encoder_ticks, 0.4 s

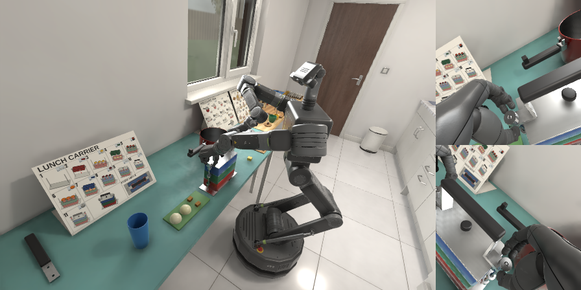R joints 113 8 -101 123 -116 88 -52, 370 63 193, 6 16 -98, 99 -12 4, 27, tips 15 25 124, 24 66 125, 6 68 125, -10 43 56, -22 41 51. L joints -30 123 22 116 104 -25 22, 465 259 190, -3 -17 -98, -93 37 -3, 29, tips 14 -25 124, 24 -68 126, 6 -69 125, -10 -41 60, -22 -41 53. Torso joints 260. Base. Camera 363 1037 764, 8 -85 -51, -99 -14 9
3333,2142,904,3449,725,3044,1457,27,15,25,124,24,66,125,6,68,125,-10,43,56,-22,41,51,1709,3447,2294,3365,3235,1766,2299,29,14,-25,124,24,-68,126,6,-69,125,-10,-41,60,-22,-41,53,260,0,0,2048

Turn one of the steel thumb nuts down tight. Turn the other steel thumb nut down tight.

3323,2230,894,3479,671,2886,1246,27,15,25,124,24,68,125,6,68,125,-10,42,60,-21,41,53,1753,3514,2241,3447,2843,1733,2910,29,15,-25,124,24,-69,126,6,-69,125,-10,-41,64,-22,-40,57,260,0,0,2048
